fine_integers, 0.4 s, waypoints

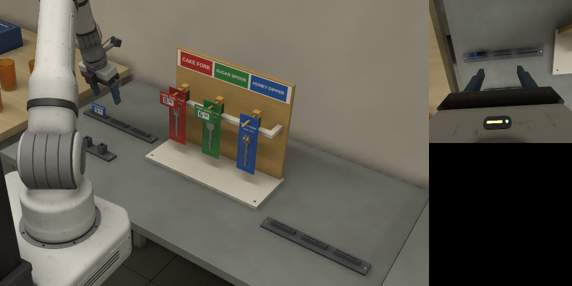R 583 294 125, 27 -3 -96, -9 -100 0, 73. Camera -557 -663 933, 74 38 -55, 48 -87 5
58343,29440,12541,30955,-1398,4303,7322

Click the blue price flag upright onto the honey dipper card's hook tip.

62788,36854,8233,30950,-1407,4299,7322
